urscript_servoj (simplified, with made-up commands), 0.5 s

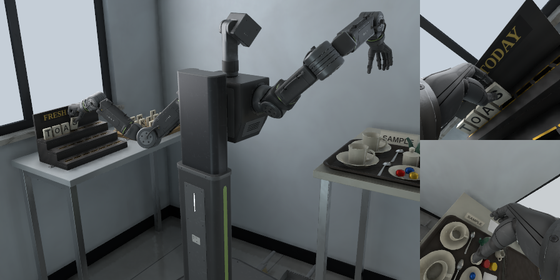R joints 33 131 -11 103 129 -69 3, 359 -438 420, 0 0 -100, 100 0 0, 81, tips 13 -10 103, 18 89 104, 3 90 105, -11 90 102, -24 88 86. L joints -35 23 127 90 29 -62 -16, -243 742 145, -19 44 -88, 11 -88 -47, 6, tips 12 -30 104, 19 -48 105, 5 -48 105, -9 -36 47, -18 -35 43. Torso joints 676. Base. Camera -1222 -1163 713, 67 67 -32, 70 -71 -3
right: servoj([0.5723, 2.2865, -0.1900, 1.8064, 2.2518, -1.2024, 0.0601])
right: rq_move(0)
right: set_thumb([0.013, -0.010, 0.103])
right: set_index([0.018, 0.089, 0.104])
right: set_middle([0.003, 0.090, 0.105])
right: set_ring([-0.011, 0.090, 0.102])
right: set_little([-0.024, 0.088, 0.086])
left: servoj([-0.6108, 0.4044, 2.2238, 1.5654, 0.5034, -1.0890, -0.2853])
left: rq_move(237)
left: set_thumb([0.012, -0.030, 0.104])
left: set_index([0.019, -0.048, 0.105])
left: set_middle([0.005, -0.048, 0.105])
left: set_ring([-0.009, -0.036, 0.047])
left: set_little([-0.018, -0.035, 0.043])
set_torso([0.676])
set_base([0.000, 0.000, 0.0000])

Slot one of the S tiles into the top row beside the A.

left: servoj([-0.5974, 0.3959, 2.2273, 1.5462, 0.5355, -1.0814, -0.2913])
left: rq_move(255)
left: set_thumb([0.013, -0.045, 0.098])
left: set_index([0.018, -0.041, 0.103])
left: set_middle([0.005, -0.042, 0.102])
set_base([0.000, 0.000, -0.0003])
